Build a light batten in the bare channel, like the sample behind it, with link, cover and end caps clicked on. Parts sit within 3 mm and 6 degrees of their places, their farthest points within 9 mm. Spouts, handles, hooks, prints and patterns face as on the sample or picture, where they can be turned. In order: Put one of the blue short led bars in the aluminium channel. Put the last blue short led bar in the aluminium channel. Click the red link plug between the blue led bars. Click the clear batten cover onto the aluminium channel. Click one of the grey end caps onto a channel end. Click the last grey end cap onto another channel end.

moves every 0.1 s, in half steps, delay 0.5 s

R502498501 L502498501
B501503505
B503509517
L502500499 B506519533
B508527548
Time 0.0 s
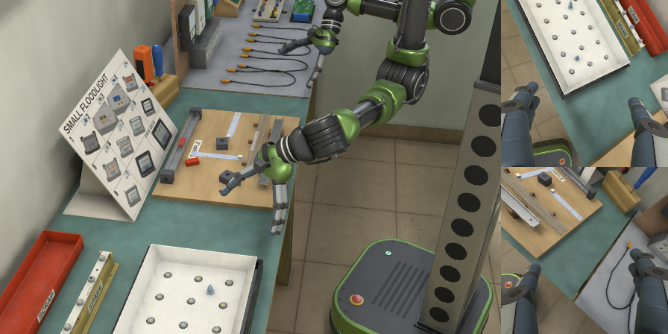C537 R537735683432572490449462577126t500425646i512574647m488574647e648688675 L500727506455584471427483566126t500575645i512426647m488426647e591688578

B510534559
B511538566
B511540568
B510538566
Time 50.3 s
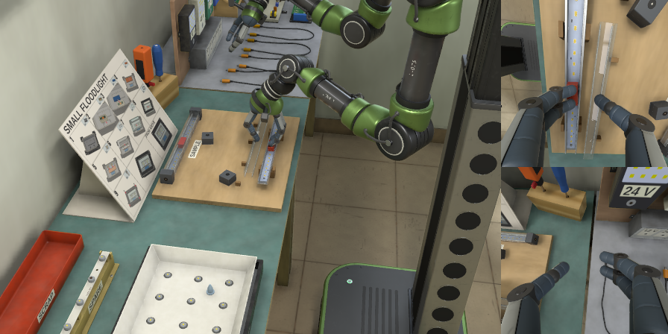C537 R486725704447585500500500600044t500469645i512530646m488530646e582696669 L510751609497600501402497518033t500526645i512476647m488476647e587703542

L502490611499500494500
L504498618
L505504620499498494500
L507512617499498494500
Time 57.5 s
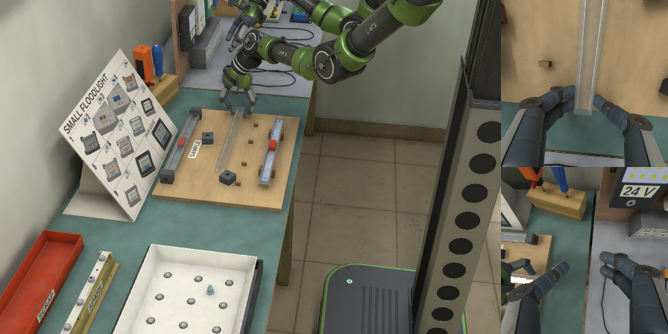C537 R486725704447585500500500600044t500469645i512530646m488530646e582696669 L492761660503600499402503517020t500519644i512481646m488481646e555681589

Lt500493498i500507498m500507498
Lt500501500i500499500m500499500
Lt500502500i500498500m500498500
Lt500502500i500497500m500497500
Lt500503500i500496500m500496500
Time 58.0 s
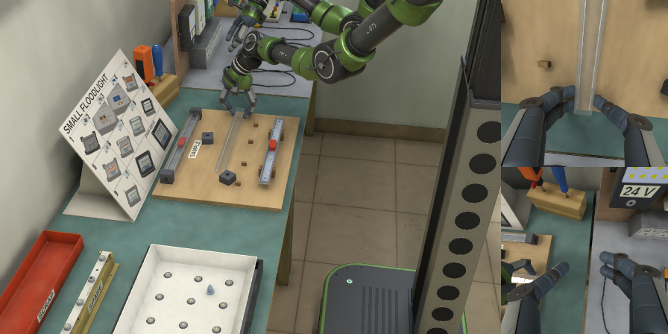C537 R486725704447585500500500600044t500469645i512530646m488530646e582696669 L492761660503600499402503518021t500519644i512481646m488481646e555681589

Lt500507500i500493500m500493500
Lt500506501
Li500496500m500496500
Lt500502501
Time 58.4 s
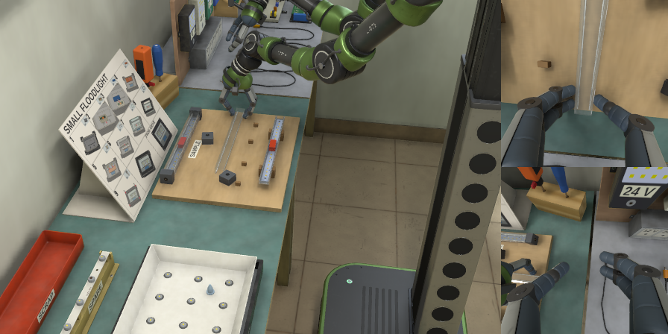C537 R486725704447585500500500600044t500469645i512530646m488530646e582696669 L492761660503600499402503518026t500522644i512479646m488479647e555681589

hold
hold
hold
hold
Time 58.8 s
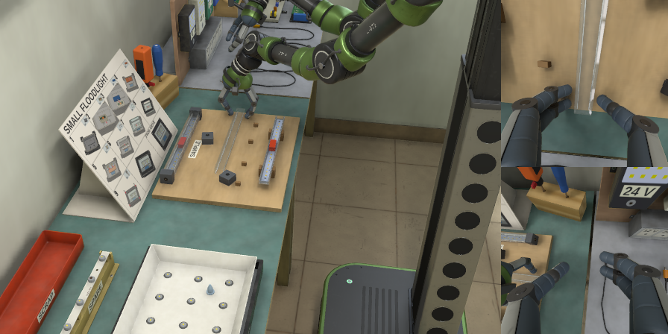C537 R486725704447585500500500600044t500469645i512530646m488530646e582696669 L492761660503600499402503518039t500528645i512472646m488472647e555681589

hold
L503494497
L503488497t500499500m500501500
R499496492 L501478496i500501500
R496496483500502500500 L501468493
R490500466500506500500 L498458483
R483506448500512500500 L496454471
R477520424500518500500 L494454451
R470532408500522500500 L492458434
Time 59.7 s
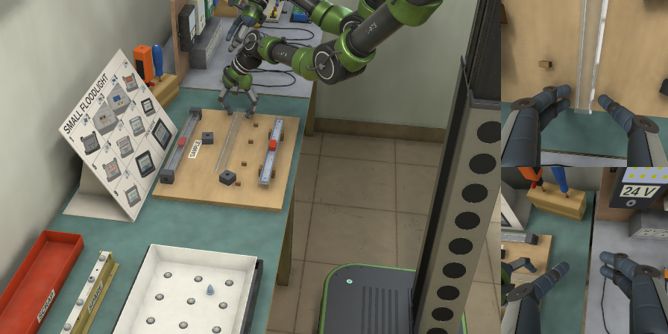C537 R486725704447585500500500600044t500469645i512530646m488530646e582696669 L492760660503600499402503518039t500528645i512472646m488473647e555681588

R466546397500524500500 L489464416
R464556393502526501500 L486472403
R464566398502526501500 L484480396
R468570407500524503500 L485490395
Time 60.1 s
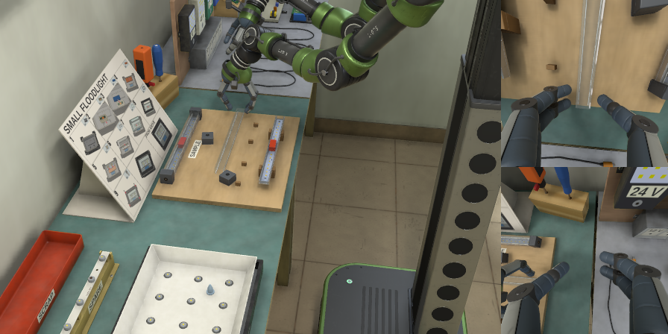C537 R484726697447585502505500600044t500469645i512530646m488530646e583697665 L491753656503600499402503517038t500528645i512473646m488473647e557685584

R474568422499518502500 L487500406
R481560438499514502500 L491510423
R487544459 L493512445
R493528474 L497512466
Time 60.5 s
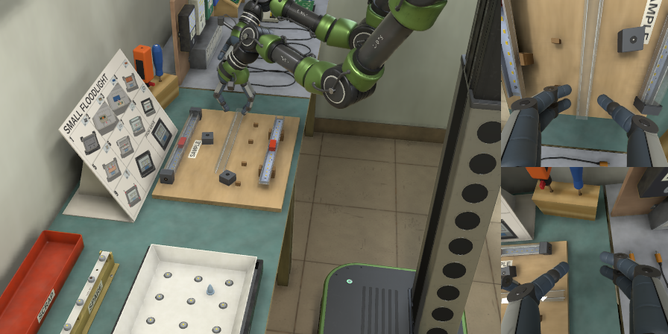C537 R477735681449585510519500598044t500469645i512530646m488530646e588700657 L489748642503600499402503517038t500528645i512473646m488473647e560691573

R497514487500502500500 L498506483
R499506494
L501500496
hold
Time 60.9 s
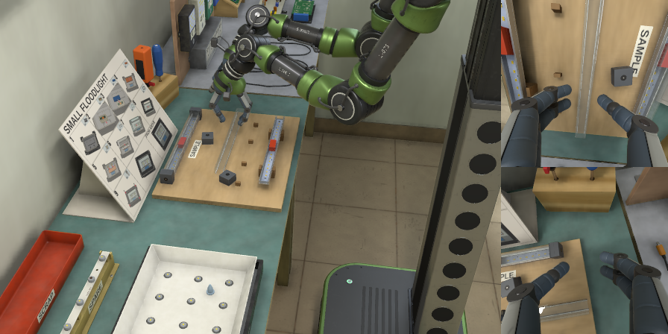C537 R474745670449585515528500596044t500469645i512530646m488530646e589700654 L487749629503600499402503517038t500528645i512473646m488473647e563695565

hold
L501506498
L501514498
L503530500
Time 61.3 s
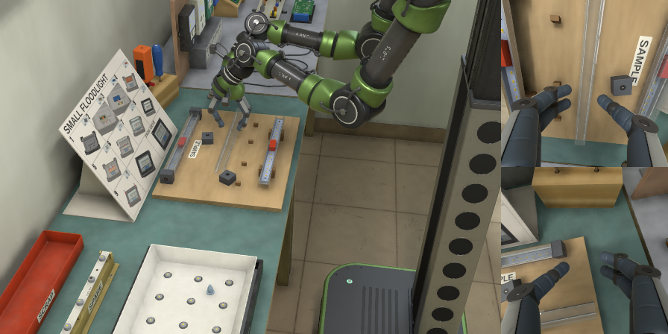C537 R473747669450585515529500596044t500469645i512530646m488530646e589700653 L486750627503600499402503518038t500528645i512473646m488473647e564696564

L503542500
L503548500
L501544498
L501534498
L501522498
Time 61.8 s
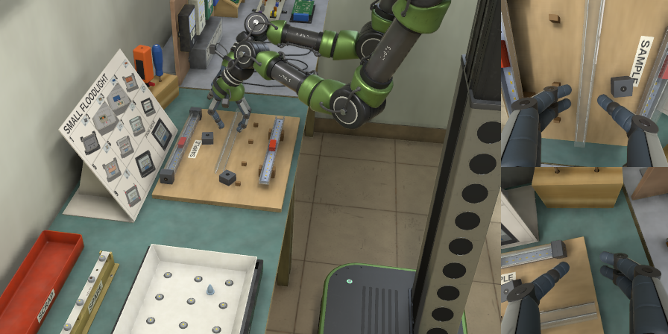C537 R473747669450585515529500596044t500469645i512530646m488530646e589700653 L486752627503600499402503517038t500528645i512473646m488473647e564696564

L501512498
L501504498502500501500
hold
hold
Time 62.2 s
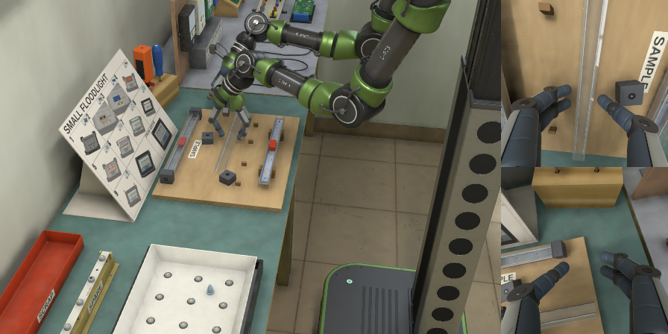C537 R473747669450585515529500596044t500469645i512530646m488530646e589700653 L486760627503600499402503518038t500528645i512473646m488473647e564695564

hold
Lt500496500i500504500m500504500
Lt500495500i500505500m500505500
Lt500495500m500505500
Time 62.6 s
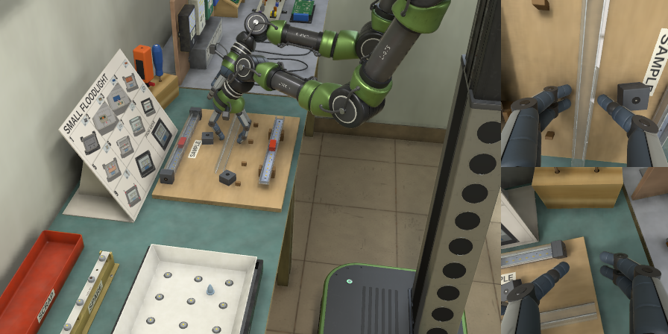C537 R473747669450585515529500596044t500469645i512530646m488530646e589700653 L486761627503600500402503518038t500528645i512473646m488473647e564695564

Lt500495500i500505500m500505500
Lt500495500i500505500m500505500
Lt500495500i500505500m500505500
Lt500500499i500501500m500501500
Lt500488495i500508497m500509497
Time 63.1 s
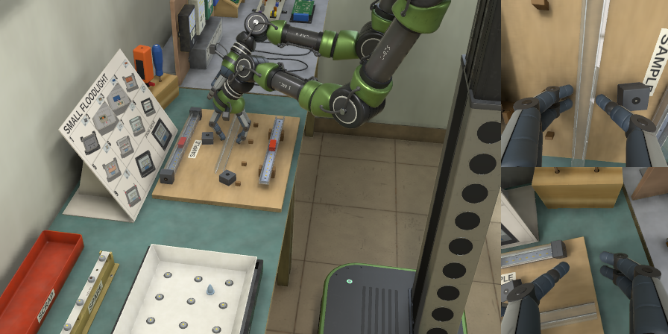C537 R473747669450585515529500596044t500469645i512530646m488530646e589700653 L486761627503600500402503518030t500524645i512477646m488477647e564696564

Lt500476489i500517493m500518493
Lt500468483i500524489m500525489
Lt500470485
Li500525489m500525489
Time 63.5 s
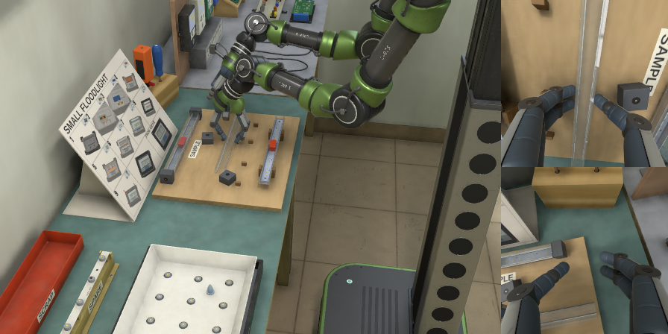C537 R473747669450585515529500596044t500469645i512530646m488530646e589700653 L486761627503600500402503518024t500521646i512480647m488480647e564696564

Lt500472486
hold
hold
L501494498
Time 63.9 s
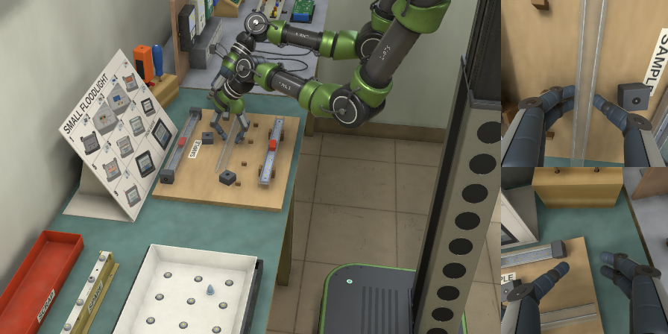C537 R473747669450585515529500596044t500469645i512530646m488530646e589700653 L486762627503600500402503518020t500518644i512480646m488480647e564696564

L501490498
L498480496
L495468493
L493454489500500503500
L497442482501500506500
L510438472502500510500
L525440461501500511500
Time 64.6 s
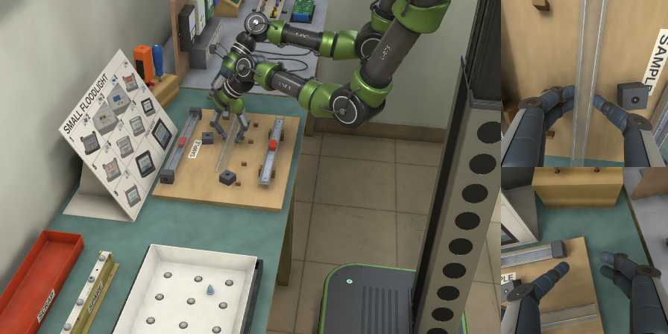C537 R473747669450585515529500596044t500469645i512530646m488530646e589700653 L486760627503600500402503518020t500518644i512481646m488481646e564696564

L547452453503500513500
L565464450503500513500
L582480448503500513500
L589494449501500511500
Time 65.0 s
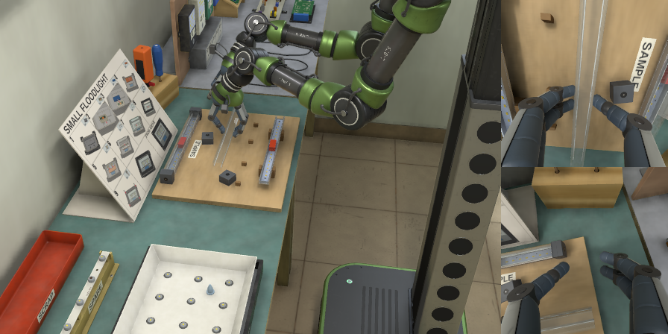C537 R473747669450585515529500596044t500469645i512530646m488530646e589700653 L485752625500600500402500517020t500518644i512481646m488481646e565697562

L586504455501500508500
L576510464501500506500
L556512476m500526488
L538510485500500503500
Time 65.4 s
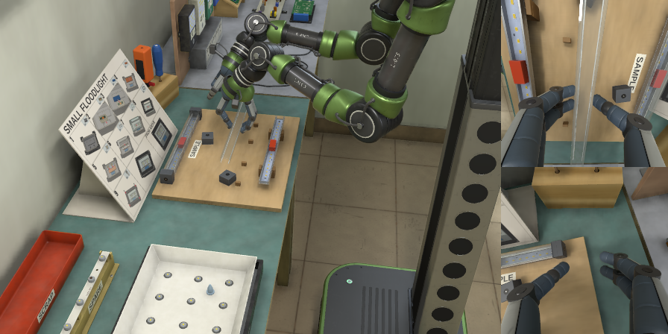C537 R473747669450585515529500596044t500469645i512530646m488530646e589700653 L494746617493600502402493517020t500518644i512481646m488481646e576701552

hold
L511502496
hold
hold
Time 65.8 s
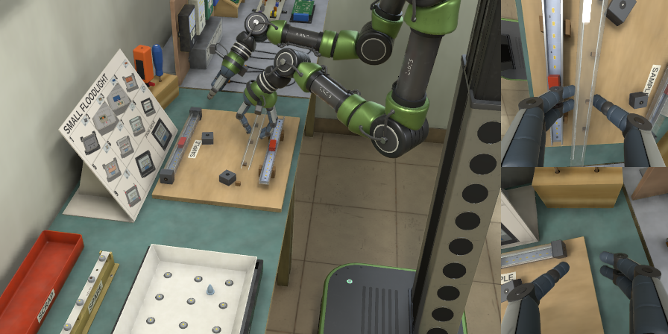C537 R473747669450585515529500596044t500469645i512530646m488530646e589700653 L506747611489599502402489517020t500518644i512481646m488481646e587702542

hold
L511500496
L522502495499500502500t500473487
L538502495
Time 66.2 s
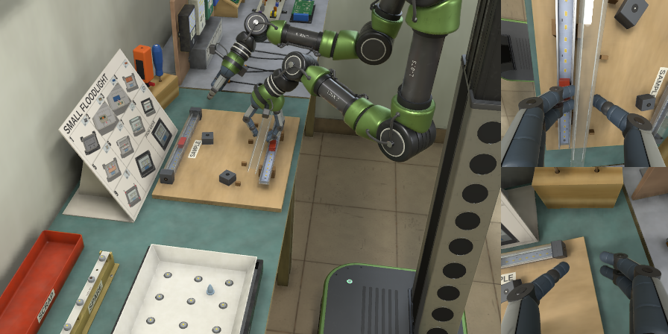C537 R473747669450585515529500596044t500469645i512530646m488530646e589700653 L509748610488599502402488517020t500518644i512481646m488481646e588702540

L548504492499498504500
L545508493
L536512494
L521514497
L507514498
